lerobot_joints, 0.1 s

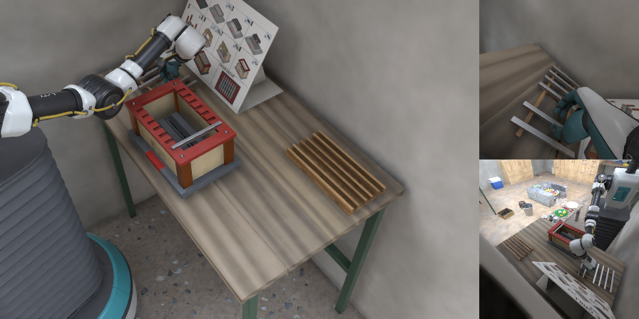R joints 58 -4 50 35 -96 -75, 625 -92 48, 1 0 -100, 11 99 1, 19, tips 15 30 124, 24 64 126, 6 63 125, -10 40 66, -21 39 59. Torso joints 311. Base. Camera -196 -1030 1071, 51 41 -76, 62 -78 0
{"j1.pos": 58.1, "j2.pos": -3.5, "j3.pos": 49.9, "j4.pos": 34.8, "j5.pos": -96.1, "j6.pos": -74.6, "grip.pos": 20, "thumb_x.pos": 15.2, "thumb_y.pos": 29.6, "thumb_z.pos": 124.2, "index_x.pos": 23.6, "index_y.pos": 63.6, "index_z.pos": 125.6, "middle_x.pos": 5.8, "middle_y.pos": 63.2, "middle_z.pos": 125.0, "ring_x.pos": -10.0, "ring_y.pos": 40.0, "ring_z.pos": 65.5, "little_x.pos": -21.5, "little_y.pos": 39.2, "little_z.pos": 59.2, "t1.pos": 310.8, "forward.pos": 0.0, "left.pos": 0.0, "turn_left.pos": 0.0}

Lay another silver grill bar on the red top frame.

{"j1.pos": 58.8, "j2.pos": -3.7, "j3.pos": 48.6, "j4.pos": 34.5, "j5.pos": -95.9, "j6.pos": -74.7, "grip.pos": 20, "thumb_x.pos": 15.3, "thumb_y.pos": 28.8, "thumb_z.pos": 124.2, "index_x.pos": 23.5, "index_y.pos": 63.7, "index_z.pos": 125.6, "middle_x.pos": 5.8, "middle_y.pos": 63.3, "middle_z.pos": 125.0, "ring_x.pos": -10.0, "ring_y.pos": 40.0, "ring_z.pos": 65.6, "little_x.pos": -21.2, "little_y.pos": 39.2, "little_z.pos": 59.3, "t1.pos": 310.8, "forward.pos": -0.2, "left.pos": -0.2, "turn_left.pos": 0.0}
